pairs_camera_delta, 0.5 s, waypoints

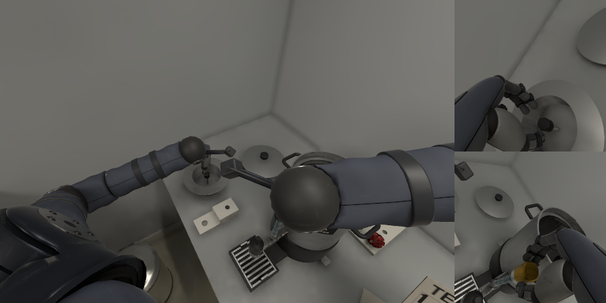R 122 119 438, 0 70 71, 48 -63 62, 31, tips 15 24 124, 24 69 125, 6 70 125, -10 40 65, -22 39 59. L -79 58 751, 0 70 71, 1 71 -70, 33, tips 15 -23 125, 24 -71 126, 6 -71 125, -10 -40 66, -21 -39 59. Base. Camera 683, 0 -70 -71

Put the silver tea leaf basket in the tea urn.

R: position x=+1 y=+0 z=-1 rotation rx=+0.1 ry=-27.9 rz=-27.6 grip=-1 thumb thumb_x=+0 thumb_y=+0 thumb_z=+0 index index_x=+0 index_y=+0 index_z=+0 middle middle_x=+0 middle_y=-1 middle_z=+0 ring ring_x=+0 ring_y=+0 ring_z=+0 little little_x=+0 little_y=+0 little_z=+0 | L: position x=+0 y=+0 z=+0 rotation rx=+0.0 ry=-0.1 rz=+0.0 thumb thumb_x=+0 thumb_y=+0 thumb_z=+0 index index_x=+0 index_y=-1 index_z=+0 middle middle_x=+0 middle_y=+0 middle_z=+0 ring ring_x=+0 ring_y=+0 ring_z=+0 little little_x=+0 little_y=+0 little_z=-1 | base forward=+0 left=+0 turn_left=+0.0
